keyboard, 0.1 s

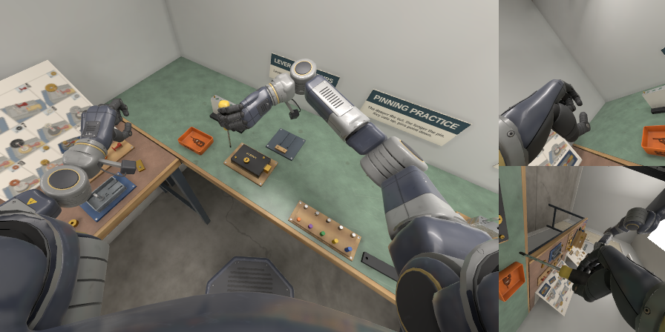R -67 405 419, -88 38 28, -29 3 -96, 25, tips 15 25 124, 21 64 126, 4 66 125, -12 64 121, -28 62 110. L -337 386 395, 1 64 77, 0 77 -64, 6, tips 18 -32 107, 18 -62 108, 7 -43 74, -10 -40 66, -21 -39 60. Base. Head 3 58. Camera 637, 0 85 53, 100 0 0

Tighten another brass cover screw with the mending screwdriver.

R> x15
